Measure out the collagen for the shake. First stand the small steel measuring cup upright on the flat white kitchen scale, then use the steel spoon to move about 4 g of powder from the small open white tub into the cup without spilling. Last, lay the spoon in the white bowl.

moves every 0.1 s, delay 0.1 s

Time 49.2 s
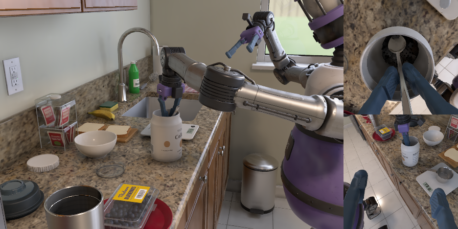C518 R565546588444554438444531577100e636578654 L498595530492599510579500562007e531548449

L505483494507500505500e503491477
L506487493509500507500
L507494491512500509500
L507497490514500510500
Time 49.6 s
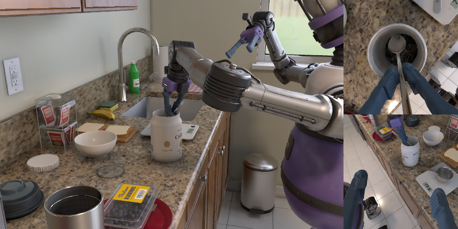C518 R565546588444554438444531577100e637577654 L500588527482596522579500562007e532545438

L507498490514500510500
L507497490513500510500
L507496491513500510500
L506495492513500510500
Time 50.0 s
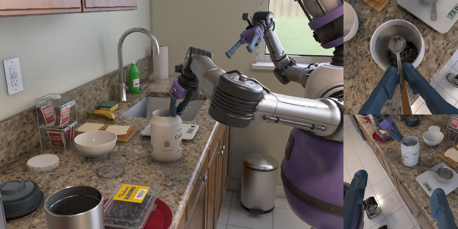C518 R565546588444554438444531577100e637578654 L503587522467585541579500562007e535548421

L505494493513500510500
L504491495513500509500
L504489496511500508500
L503487497508500506500
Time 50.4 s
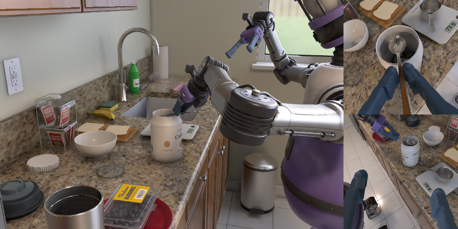C518 R565546588444554438444531577100e637578654 L506584519455569557579500562007e539553409

L501487498504500504500
L500492499
hold
hold
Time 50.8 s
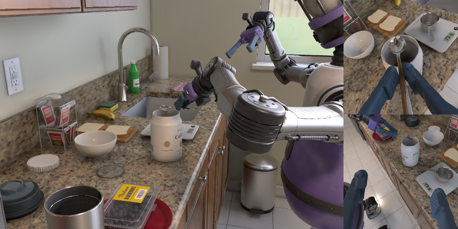C518 R565546588444554438444531577100e637577654 L507579518451561562579500562007e541554405

hold
L500500500501500500500
hold
L501500504e499496503
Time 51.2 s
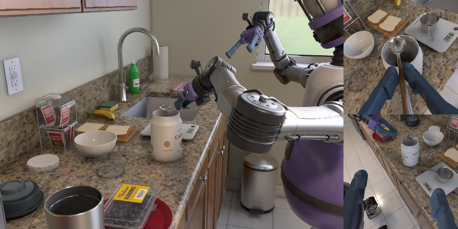C518 R565546588444554438444531577100e637577654 L507579518451561562579500562007e541554405

L501501511
L502501520501499501500
L503502530501498502500
L504503537502498502500
